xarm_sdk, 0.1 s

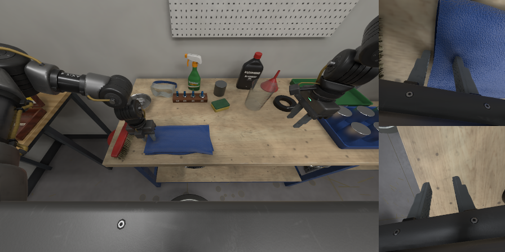R 419 -400 1083, 0 0 -100, 100 5 0, 35. L 435 198 915, 0 -9 -100, -1 -100 9, 38. Base. Head 0 54. Camera 122 0 1460, 58 0 -81, 0 -100 0
right.set_servo_cartesian([418.8, -399.9, 1082.6, -180.0, 0.3, 92.9])
right.set_gripper_position(270)
left.set_servo_cartesian([434.9, 198.0, 915.4, 174.6, 0.1, -0.3])
left.set_gripper_position(292)
base.move(0.0, 0.0, 0.0)
head.move(0.0, 54.5)

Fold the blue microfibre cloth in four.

right.set_servo_cartesian([419.3, -399.7, 1082.7, -179.9, 0.3, 92.9])
right.set_gripper_position(274)
left.set_servo_cartesian([434.9, 198.0, 913.4, 174.8, 0.1, -0.3])
left.set_gripper_position(17)
head.move(0.1, 54.5)
